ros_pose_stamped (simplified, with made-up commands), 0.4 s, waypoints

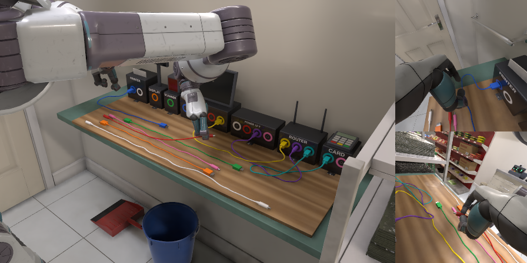R 607 -190 87, 5 -28 -96, -82 -56 12, 0, tips 23 52 132, 27 76 134, 9 56 78. L 630 354 110, 28 6 -96, 12 -99 -2, 13, tips 24 -35 133, 26 -82 135, 9 -54 93. Base. Camera -223 -839 730, 66 55 -51, 64 -77 0
right_pose: {position: {x: 0.6067, y: -0.1900, z: 0.0872}, orientation: {x: 0.879, y: -0.454, z: 0.088, w: 0.115}}
right_gripper: {position: 0.0000}
right_thumb: {thumb_x: 0.0232, thumb_y: 0.0516, thumb_z: 0.1323}
right_index: {index_x: 0.0272, index_y: 0.0764, index_z: 0.1344}
right_middle: {middle_x: 0.0086, middle_y: 0.0557, middle_z: 0.0783}
left_pose: {position: {x: 0.6301, y: 0.3536, z: 0.1102}, orientation: {x: -0.988, y: -0.060, z: -0.140, w: 0.021}}
left_gripper: {position: 0.0132}
left_thumb: {thumb_x: 0.0244, thumb_y: -0.0347, thumb_z: 0.1330}
left_index: {index_x: 0.0256, index_y: -0.0822, index_z: 0.1354}
left_middle: {middle_x: 0.0086, middle_y: -0.0543, middle_z: 0.0926}
base: {forward: 0.0000, left: 0.0000, turn_left: 0.000}

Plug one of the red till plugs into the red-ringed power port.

right_pose: {position: {x: 0.6287, y: -0.2165, z: 0.0859}, orientation: {x: 0.936, y: -0.315, z: 0.096, w: 0.126}}
right_thumb: {thumb_x: 0.0230, thumb_y: 0.0616, thumb_z: 0.1273}
right_index: {index_x: 0.0287, index_y: 0.0654, index_z: 0.1289}
right_middle: {middle_x: 0.0086, middle_y: 0.0557, middle_z: 0.0784}
left_pose: {position: {x: 0.6301, y: 0.3538, z: 0.1096}, orientation: {x: -0.988, y: -0.060, z: -0.140, w: 0.021}}
left_gripper: {position: 0.0133}
left_thumb: {thumb_x: 0.0242, thumb_y: -0.0341, thumb_z: 0.1333}
left_index: {index_x: 0.0255, index_y: -0.0824, index_z: 0.1355}
left_middle: {middle_x: 0.0086, middle_y: -0.0544, middle_z: 0.0928}
base: {forward: -0.0001, left: 0.0000, turn_left: 0.000}
